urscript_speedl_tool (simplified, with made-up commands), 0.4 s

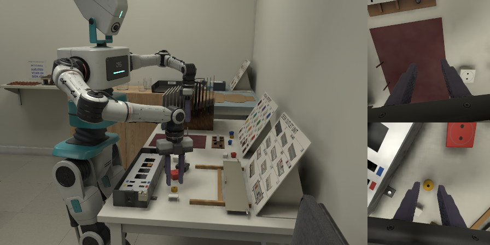R -29 536 1128, 0 100 0, 94 0 33, 37. L 27 429 1674, 0 100 0, -10 0 -100, 50. Base. Camera 579, 0 26 97, 100 -1 0

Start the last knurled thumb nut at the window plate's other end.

right: speedl(in_tool([-0.002, -0.001, 0.060, 0.00, 0.00, 0.00]), a=5)
right: rq_move(182)
left: speedl(in_tool([0.000, 0.000, 0.000, 0.00, 0.00, 0.00]), a=5)
left: rq_move(156)
set_base([0.000, 0.000, 0.000])
